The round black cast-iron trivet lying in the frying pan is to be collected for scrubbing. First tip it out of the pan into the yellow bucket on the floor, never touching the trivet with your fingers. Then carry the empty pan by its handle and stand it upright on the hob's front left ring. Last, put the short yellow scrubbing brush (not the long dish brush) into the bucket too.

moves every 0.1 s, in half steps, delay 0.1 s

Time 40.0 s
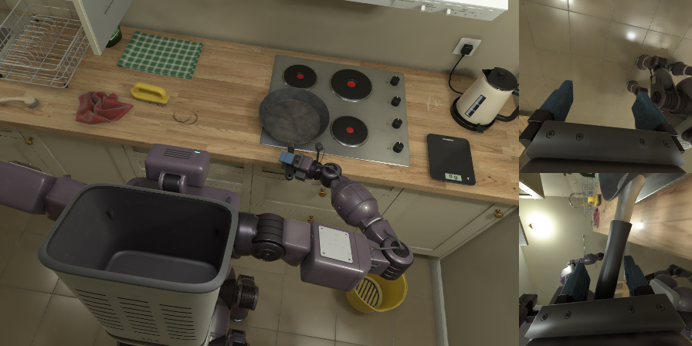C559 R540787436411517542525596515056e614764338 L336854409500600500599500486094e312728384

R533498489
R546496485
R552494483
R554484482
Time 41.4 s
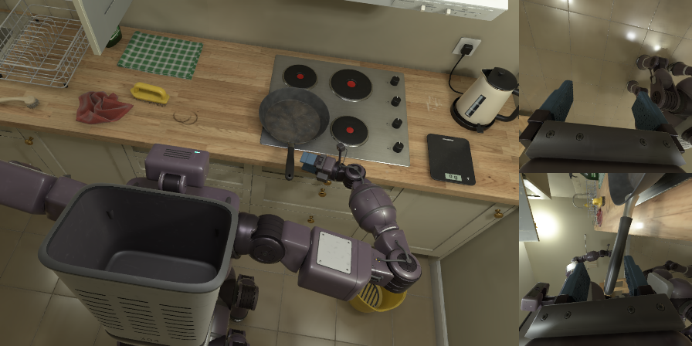C559 R557778431411517542525596515056e614756327 L336854409500600500599500486094e312728384

R502502500
hold
hold
hold
R498474500
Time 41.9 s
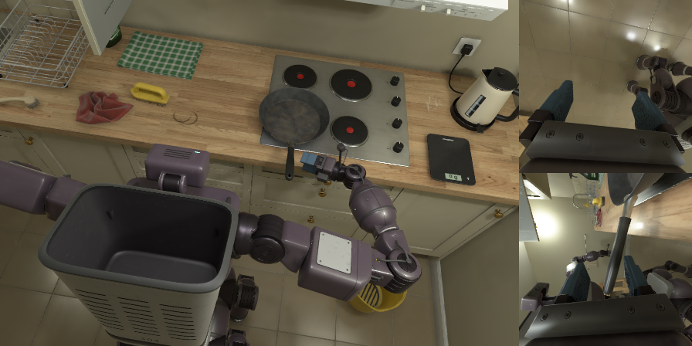C559 R557778431411517542525596515056e614756327 L336854409500600500599500486094e312728384

R496446503
R481420511506496497500
R467410521512490496500e509454537
R456432530513486494500e510452557
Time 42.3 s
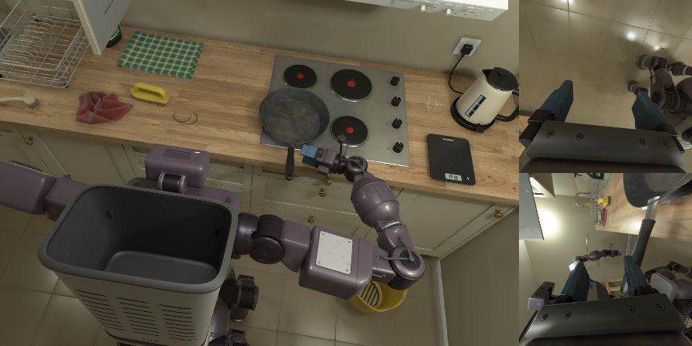C559 R553763433410517540526594520056e616748331 L336854409500600500599500486094e311728384

R450466531515486494500e507472564
R450484533515486494500
R450486533517486494500
R448492534517486494500e499534567
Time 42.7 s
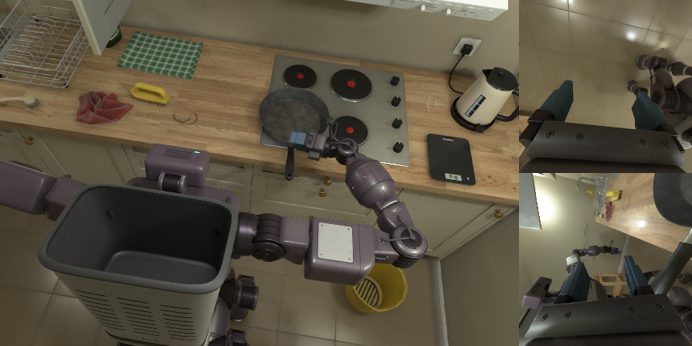C559 R542757440407517532528590533056e617745345 L336854409500600500599500486094e311728384

R448498534515486494500e495560565
R448502534515484494500e488570572
R442500534517484494500e481574577
R424502545521482491500e466590602
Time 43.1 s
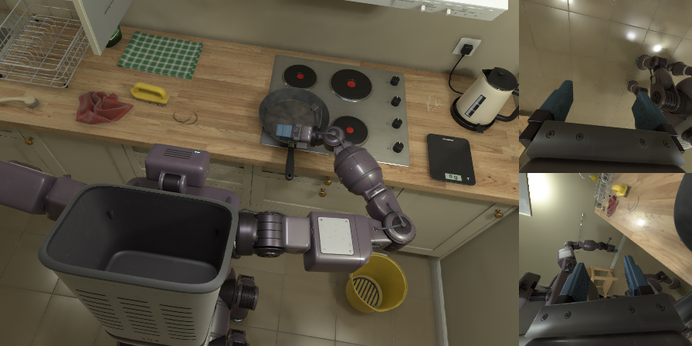C559 R530757447404518523527584547056e614759360 L336854409500600500599500486094e312728384

R407504560527478488500e453576624
R396506565528478486500e446546633
R394502564528480484500
R394504562528482484500
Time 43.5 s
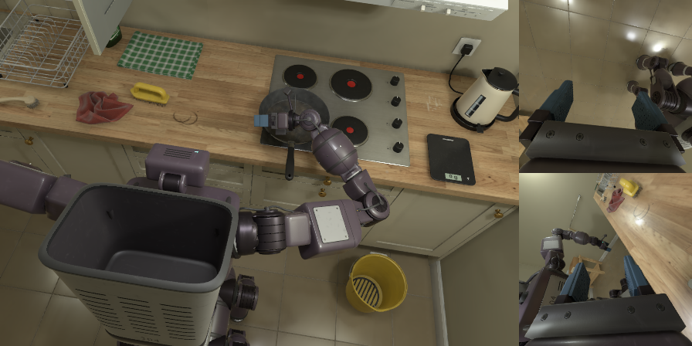C559 R509758460404525511526570567056e603771388 L336854409500600500599500486094e312728384

R394506566528484482500
R392510564526486482500
R392508564526488482500
R394512564524490482500
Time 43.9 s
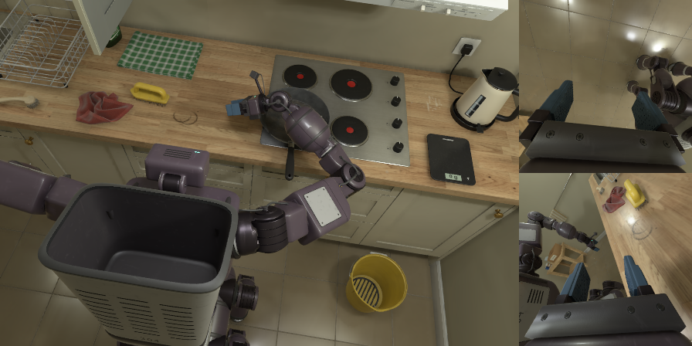C559 R485760474407535506525552582056e586770412 L336854409500600500599500486094e312728384

R396514563524490482500
R396518563524492482500
R394518564524494482500
R394520564523494481500
